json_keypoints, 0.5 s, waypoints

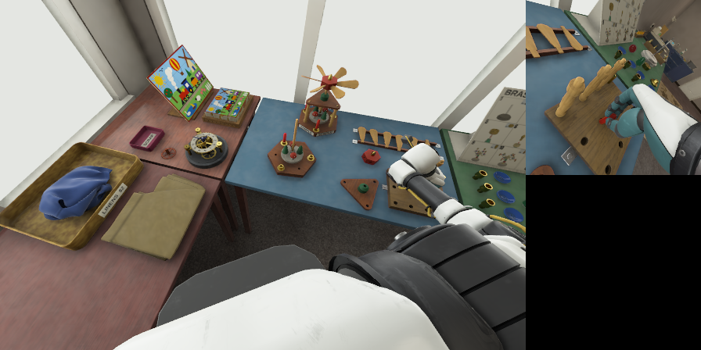R 243 -712 66, -1 -5 -100, -26 -96 5, 1, tips 16 38 123, 24 52 125, 5 57 125, -10 40 62, -21 39 56. Base. Camera 57 -30 732, 52 -18 -83, -32 -95 0
{"arm": {"points": [244.9, -705.7, 185.9, 245.9, -701.5, 65.5, 240.4, -722.1, 66.6], "thumb": [15.5, 38.3, 123.4], "index": [23.9, 51.8, 124.9], "middle": [5.2, 57.4, 125.1], "ring": [-9.7, 40.3, 62.4], "little": [-20.7, 39.0, 56.3]}, "base": [0.0, 0.0, 0.000]}

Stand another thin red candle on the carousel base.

{"arm": {"points": [245.0, -705.9, 210.1, 245.8, -702.4, 89.7, 240.7, -721.7, 90.8], "thumb": [17.2, 57.5, 116.1], "index": [20.8, 42.5, 121.4], "middle": [5.9, 45.4, 119.4], "ring": [-9.6, 41.1, 56.7], "little": [-21.0, 40.2, 52.2]}, "base": [-0.1, -0.1, 0.000]}
